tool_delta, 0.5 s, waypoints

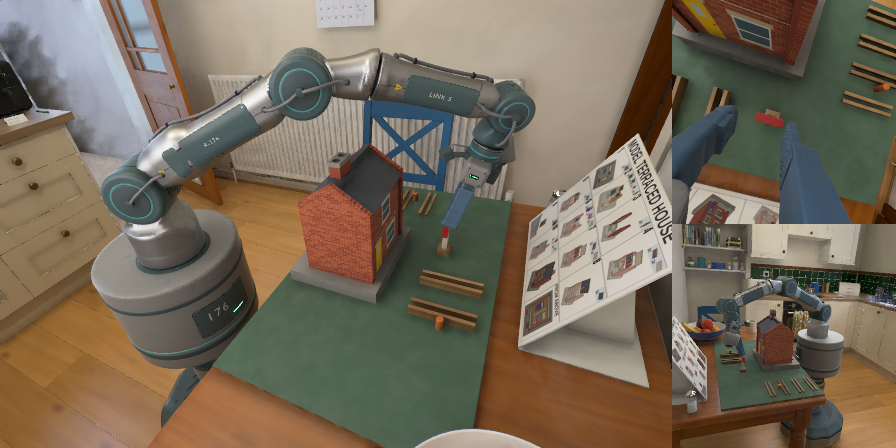R 232 464 681, -26 96 11, 43 1 90, 56. Base. Camera 1341, -5 57 82, 100 9 0

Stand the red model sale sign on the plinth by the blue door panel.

R490498538
